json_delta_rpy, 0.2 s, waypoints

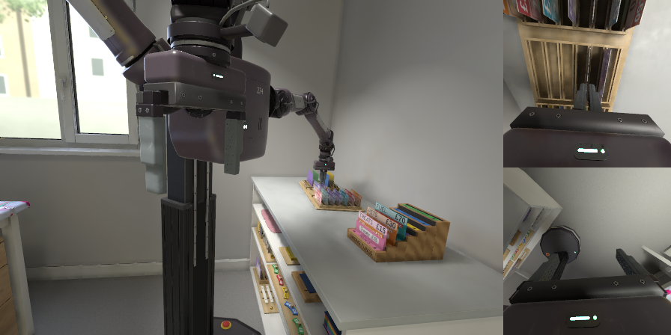R 318 -382 1135, 0 0 -100, 0 -100 0, 110. L 116 812 861, 0 0 -100, -85 -52 0, 4. Base. Camera 523 -589 1198, -53 83 -19, 84 55 4

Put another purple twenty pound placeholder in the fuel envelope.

{"right": {"rotation": {"roll": 0.1, "pitch": -0.1, "yaw": 0.0}}, "left": {"position": {"x": 0.2, "y": 0.1, "z": 0.1}, "rotation": {"roll": 0.1, "pitch": -0.1, "yaw": 0.5}, "grip": 0.00}, "base": {"forward": -0.6, "left": 0.8, "turn_left": 0.0}}
